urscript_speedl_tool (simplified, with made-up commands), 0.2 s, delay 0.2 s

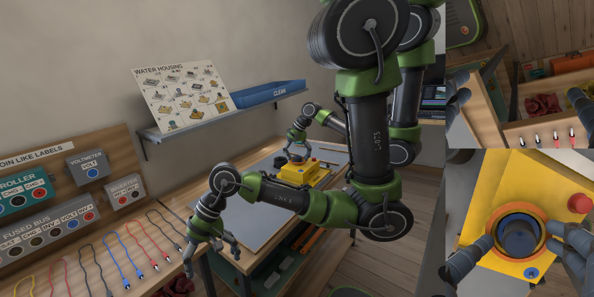R 303 455 954, 2 100 0, 95 -2 -31, 58, tips 0 -38 145, 12 37 146, -12 37 146. L -98 462 409, 0 100 -1, -92 -1 -38, 109, tips 0 64 146, 12 -63 147, -12 -63 147. Base. Camera 586, -5 35 94, 99 16 0

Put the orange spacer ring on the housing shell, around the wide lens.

right: speedl(in_tool([0.000, -0.001, 0.015, 0.00, 0.00, 0.00]), a=5)
right: rq_move(168)
right: set_thumb([0.000, 0.000, 0.000])
right: set_index([0.000, 0.000, 0.000])
right: set_middle([0.000, 0.000, 0.000])
left: speedl(in_tool([0.000, 0.000, 0.000, 0.00, 0.00, 0.00]), a=5)
left: rq_move(33)
left: set_thumb([0.000, 0.000, 0.000])
left: set_index([0.000, 0.000, 0.000])
left: set_middle([0.000, 0.000, 0.000])
set_base([0.000, 0.000, 0.00])
